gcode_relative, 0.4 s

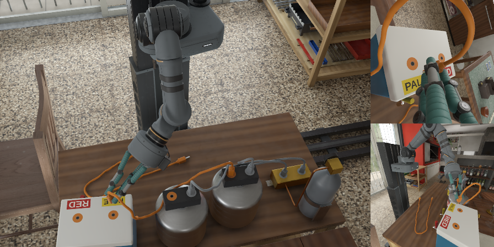R 607 -393 273, 25 -74 -62, 31 -55 78, 21. Base. Camera 1185 -429 1265, -58 25 -77, 39 92 1

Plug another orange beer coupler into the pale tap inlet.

G91 G1 X10.7 Y-3.8 Z-12.7 A-3.4 B-5.1 C0.1 S0.0
